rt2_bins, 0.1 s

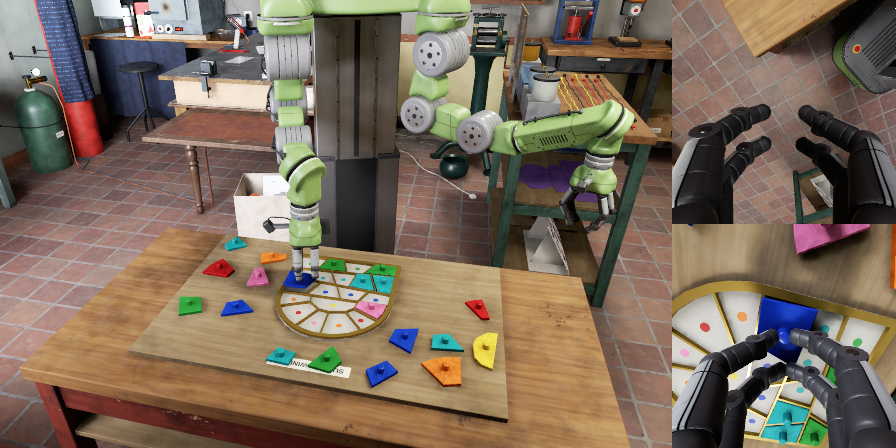R 455 -181 55, 0 0 -100, -100 7 0, 7, tips 18 -11 146, 18 12 146, -18 7 144, -18 -4 144. L 393 492 106, 0 -1 -100, -77 -64 0, 26, tips 18 21 147, 18 -21 147, -18 -21 147, -18 21 147. Base. Camera 1410 -205 716, -87 8 -49, 10 99 -1

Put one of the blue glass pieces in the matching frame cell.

0 128 128 126 128 128 124 255 128 128 128 128 128 128 128 128 128 128 128 128 128 128 128 128 128 128 203 128 128 128 128 128 128 128 128 128 128 128 128 128 128 128
